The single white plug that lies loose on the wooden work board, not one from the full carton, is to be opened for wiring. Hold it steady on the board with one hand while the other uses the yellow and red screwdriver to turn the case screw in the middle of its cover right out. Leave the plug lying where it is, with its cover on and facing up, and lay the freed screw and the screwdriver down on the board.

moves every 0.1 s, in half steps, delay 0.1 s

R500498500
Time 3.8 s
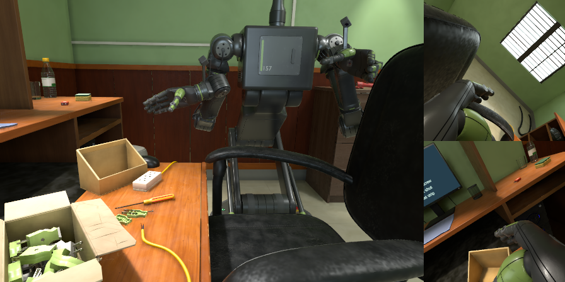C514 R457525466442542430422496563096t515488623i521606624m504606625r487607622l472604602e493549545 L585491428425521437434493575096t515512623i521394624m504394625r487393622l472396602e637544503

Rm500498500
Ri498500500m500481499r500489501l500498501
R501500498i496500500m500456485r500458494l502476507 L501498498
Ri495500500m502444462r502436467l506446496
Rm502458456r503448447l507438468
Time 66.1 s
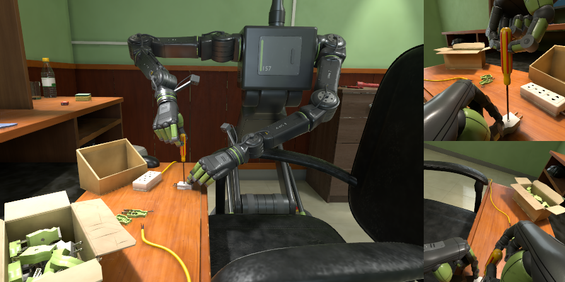C514 R479550437536593497489501401006t519530607i519556608m507545563r489543556l478542551e431475524 L484578440432573513549531582000t518463620i519451624m506455563r490457556l478458551e595524478

R505502498498454499500
R505502498498454499500
R507502499500452500500
R507502499500452500500
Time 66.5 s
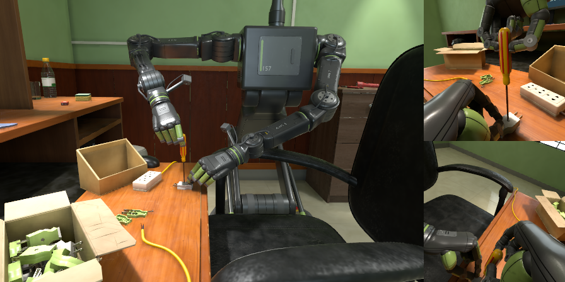C514 R480550437535593509522501402006t519530607i519556608m507545563r489543556l478542551e431476521 L484578440432573513549531582000t518463620i519451624m506455563r490457556l478458551e595524478

R509502499500444500500
R513502501500426500500e513514438 Lt498501501
R514502502501408498500
R514500503501400498500t497503498
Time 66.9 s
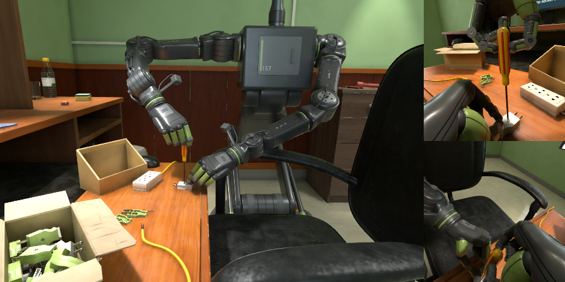C514 R481550437527593524565501424006t518530607i519556608m507545563r489543556l478542551e433479512 L484578440432573513549531582000t518463620i519451624m506455563r490457556l478458551e595524478

R513502505501398498500
R511502509500398500500
R509500510500396500500e554516412
R506500511500398500500e555510419
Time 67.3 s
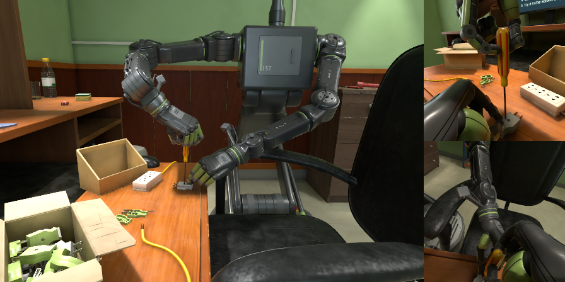C514 R483550439500593536600500498006t517530607i518556608m507545563r489543556l478542551e444485488 L484578439432573513549531582000t518463620i519451624m506455563r490457556l478458551e595524478

R505500513500398500500e554504427
R503500514502398501500
R501500513502402501500
R500500511502414501500
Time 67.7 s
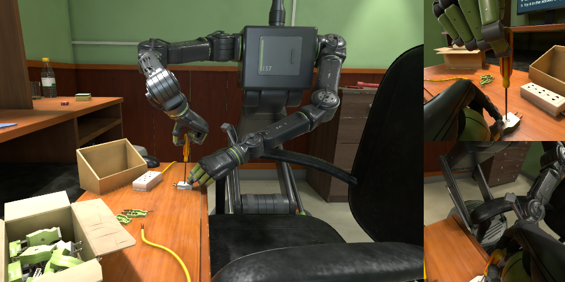C514 R483550441479593529581500559006t517530607i518556608m507545563r489543556l478542551e452485477 L484578439432573513549531582000t518463620i519451624m506455563r490457556l478458551e595524477

R499500508500430500500
R497498507500448500500e512490486
R498500506502464501500e512484486
R501500503502482501500t499501498
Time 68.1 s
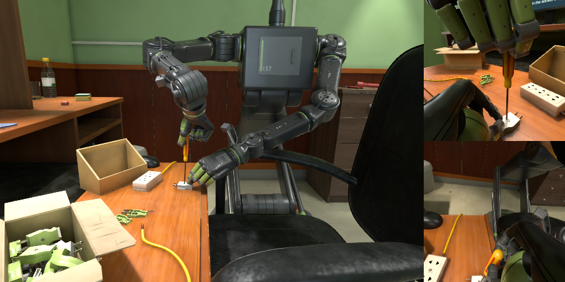C514 R482550442468593516545500589006t517530607i518556608m507545563r489543556l478542551e457484472 L484578440432573513549531582000t518463620i519451624m506455563r490457556l478458551e595524477

R502496501500494500500
R501490503
R501482503t500500499i501495497e495486502
R502480501t500500499i501496498m500499501r500499501l501499501e499484497
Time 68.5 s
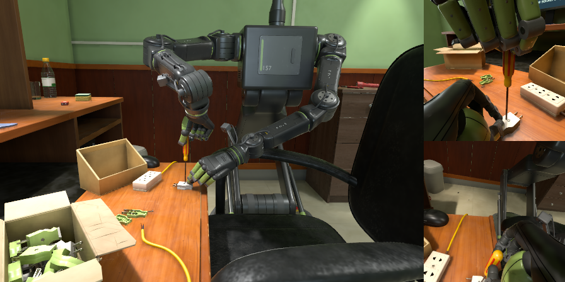C514 R482549442467593514540500592006t516529607i519556608m507545563r489543556l478542551e457482471 L484578439432573513549531582000t518463620i519451624m506455563r490457556l478458551e595524478

R501482498500506500500m500499502r500499502l501499502
R502488496502526501500m500499503r500499503
R500494494503552499500l501499502
R501496492501580498500
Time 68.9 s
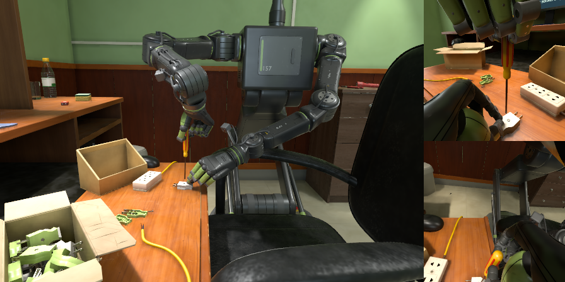C514 R482547441469593519552499585006t516528606i519555608m507544565r490542558l478541553e457481471 L484578439432573513549531582000t518463620i519451624m506455563r490457556l478458551e595524477

R501498492500600500500m500500501e462504540
R499498491499610502500t501502499
R498498490499612502500i501496498l500500499
R494498493497612501500t501503499i501495497m500500498r500500499l500501499
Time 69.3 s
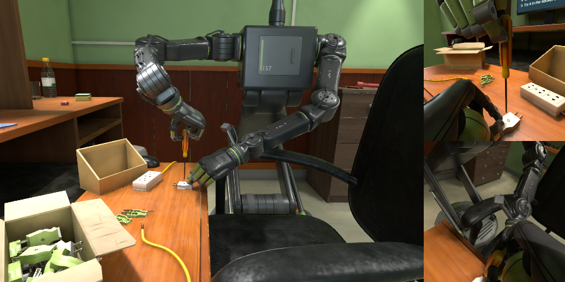C514 R483547439494593536599499517006t517528606i519555608m507544567r490542559l479540554e446482483 L484578439432573513549531582000t518463620i519451624m506455563r490457556l478458551e595524478

R493498495497610501500i501494497r500501498l500501498
R493498497498610499500t500504498m500500497r500501497
R493498497498608499500i501493496m500501498
R491498501497604501500i501494496l500500499
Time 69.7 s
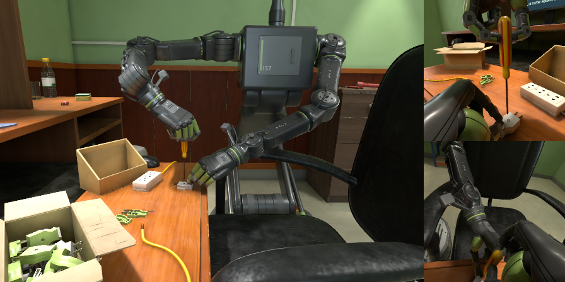C514 R482547438519593531585500448005t517529607i519556608m507544564r490543557l478541552e437481500 L484578439432573513549531582000t518463620i519451624m506455563r490457556l478458551e595524478

R490498502499598502500
R494498504500578500500
R498496504498558499500
R501496503497548501500
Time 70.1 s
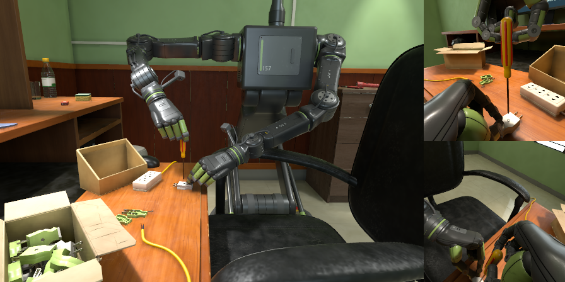C514 R480547437534593513536500407006t517530607i519556608m507545563r490543556l478541551e432476518 L484578440432573513549531582000t518463620i519451624m506455563r490457556l478458551e595524478

R498498504500548500500t500500498i500495497
R498498504500548500500t500499499i500496498
R498498504500546500500m500499502r500499502l501500501
R500498504500546500500t500501499i501496498l501500502
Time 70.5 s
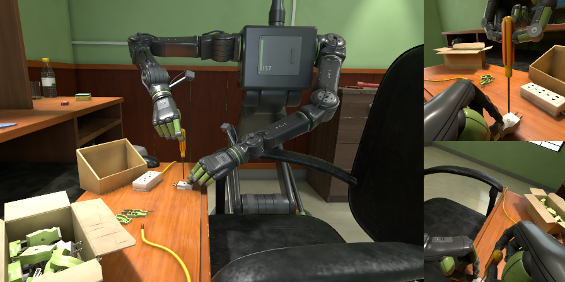C514 R479546438536593498498499400007t517528606i519555608m507545563r490543556l478541551e431474526 L484578440432573513549531582000t518463620i519451624m506455563r490457556l478458551e595524478

R498500504500546500500t500501499m500499502
R497498503500548500500m500500502r500500501l501499502
R498498504501554503500r500500501
R500498504501568503500i500497498
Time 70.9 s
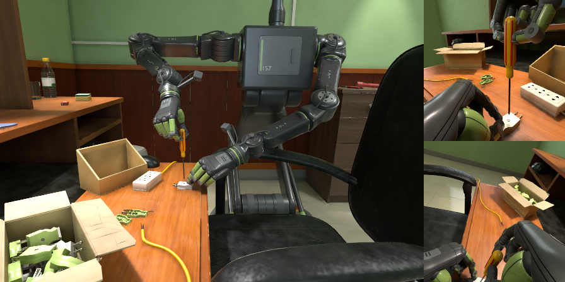C514 R479547438534593488467500406006t517528606i519555608m507544566r490542559l479541553e431473526 L484578439432573513549531582000t518463620i519451624m506455563r490457556l478458551e595524478

R500496506499578502500t500502499i500496498
R500496506497590501500t500503499m500500499r500500499l500501499e510524424 Lt498501501
R501498507497600501500i501495497m500500498r500501498l500501498
R504496506499592502500t500504498i501494496m500500497
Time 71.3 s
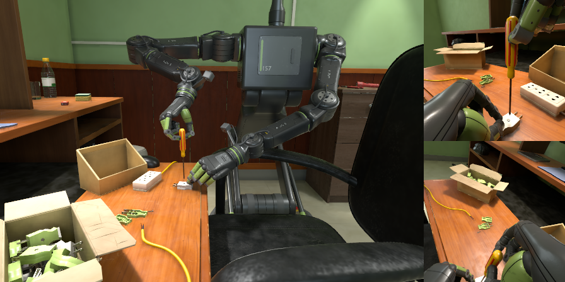C514 R478546439520593470419499442006t517529607i519555608m507544566r490542559l479541553e432477516 L484578440432573513549531582000t518462620i519451624m506455563r490457556l478458551e595524478

R505502509502572501500m500501498r500501498l500501498
R502504505502546501500m500501498 Lt498501500
R501504503502520501500t500502498i501494497
R502502501t500501498
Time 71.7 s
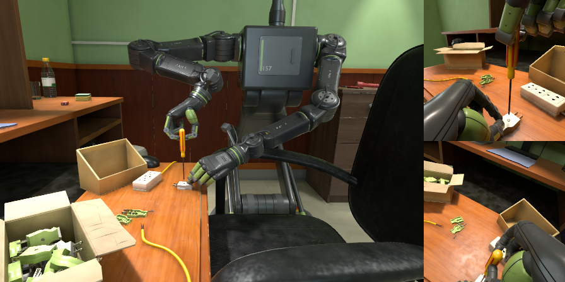C514 R478547440505593464401499484006t517529607i519556608m507545563r490543557l478542551e438483498 L484578439432573513549531582000t518463620i519451624m506455563r490457556l478458551e595524478

Rt500499499i501496498m500499501l501499501
Rm500499503r500499502l501499502
hold
Rm500500503r500499502l500499502
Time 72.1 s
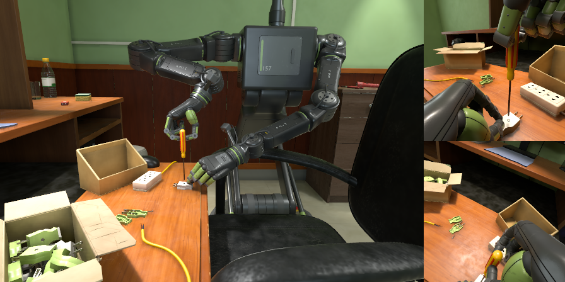C514 R478547440505593464401499484007t517528607i519555608m507544565r490542558l479541552e438484498 L484578439432573513549531582000t518463620i519451624m506455563r490457556l478458551e595524478

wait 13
Li500504499
hold
hold
hold
hold
hold
hold
hold
hold
hold
hold
hold
hold
Li501503498
hold
hold
Li500503499
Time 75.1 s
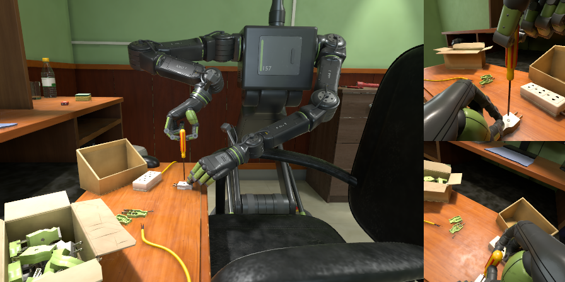C514 R478547440505593464401499484007t517528607i519555608m507544567r490542559l478540554e438484497 L484578439432573513549531582000t518463620i519451624m506455563r490457556l478458551e595524478

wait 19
R499504502
R497510501
R499510502
R502504501e502496496
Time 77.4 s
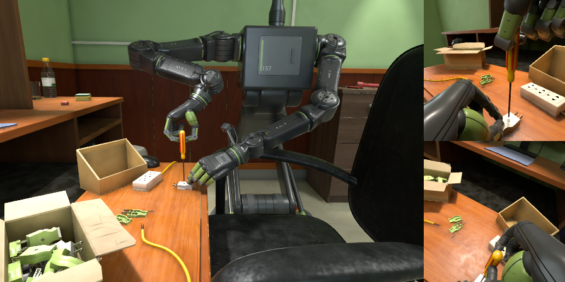C514 R478549440505593464401499484007t517528607i519555608m507544567r490542559l478540554e438484498 L484578439432573513549531582000t518463620i519451624m506455563r490457556l478458551e595524478

R502502501
R500502500
hold
hold
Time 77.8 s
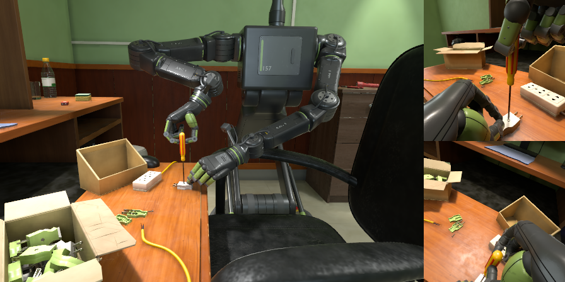C514 R477550440505593464401499484007t517528606i519555608m507544567r490542559l478540554e439484497 L484578439432573513549531582000t518463620i519451624m506455563r490457556l478458551e595524478

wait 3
R502500501
hold
hold
Rt500502499
Rt501503499i501496498m500500499
Rr500500499l501501499
R502502501t501503499i501495497m500500498r500501498l500501498
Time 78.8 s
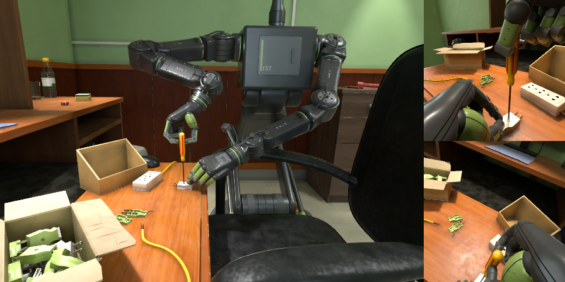C514 R477550440505593464401499484006t517528606i519555608m507544567r490542559l478540554e439484497 L484578439432573513549531582000t518463620i519451624m506455563r490457556l478458551e595524478

R502504501t500503499i501494497m500500497
R502506501r500501498
Rt499503498i500494497m500501498l500501499
R500504500500494500500
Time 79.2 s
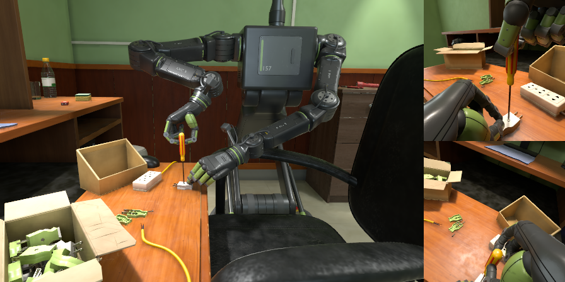C514 R478550440505593464401499484006t519529607i520556608m507544564r490543557l478541552e439484497 L484578439432573513549531582000t518463620i519451624m506455563r490457556l478458551e595524478

R501504498502480501500
R499504497502462501500
R500502496500446500500
R500504494500428500500
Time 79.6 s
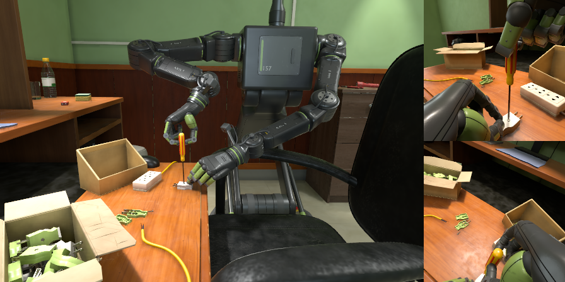C514 R478551439510593466405499469006t519529607i519556608m507545563r490543556l478542551e437482501 L484578439432573513549531582000t518463620i519451624m506455563r490457556l478458551e595524478

R501504492501410498500
R501504492501408498500
R502502494500418500500
R504502495500426500500
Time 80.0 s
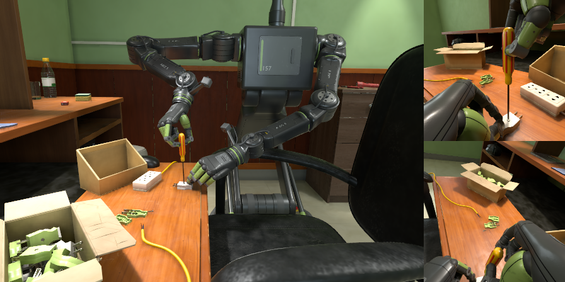C514 R478551438528593478439500421006t519529607i519556608m507545563r490543556l478542551e432477519 L484578440432573513549531582000t518463620i519451624m506455563r490457556l478458551e595524478

R502502494498436499500
R502502494498448499500
R503502497500456500500
R503502497500458500500t497503498
